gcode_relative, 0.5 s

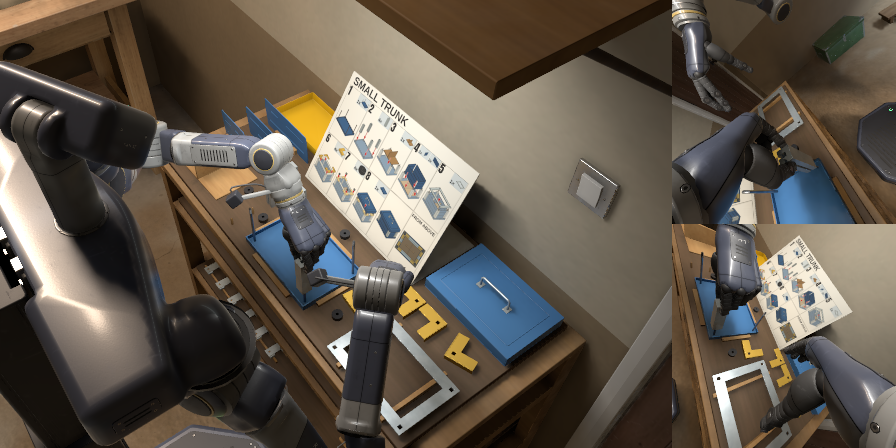R 422 -148 217, 0 0 -100, 77 64 0, 96, tips 15 -12 123, 21 106 124, 4 106 125, -13 107 122, -28 104 102. L 389 47 157, 1 -1 -100, 3 100 -1, 8, tips 16 -30 124, 16 -62 125, 7 -45 63, -10 -43 56, -22 -42 51. Base. Camera -33 -646 1222, 38 53 -76, 81 -59 0

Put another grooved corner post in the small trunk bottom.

T2 G91 G1 X0.1 Y0.3 Z-41.8 A0.0 B0.0 C0.0 S0.0
